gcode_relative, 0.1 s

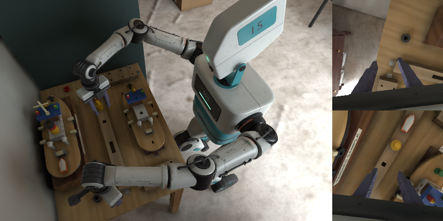R 560 -208 139, 0 0 -100, -93 -36 0, 56. L 623 190 137, -1 0 -100, 39 -92 0, 56. Base. Camera 518 438 1011, -22 -50 -84, -92 40 0

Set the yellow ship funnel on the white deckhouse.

T1 G91 G1 X0.7 Y-3.4 Z-0.5 A0.0 B0.0 C-0.7 S55.8
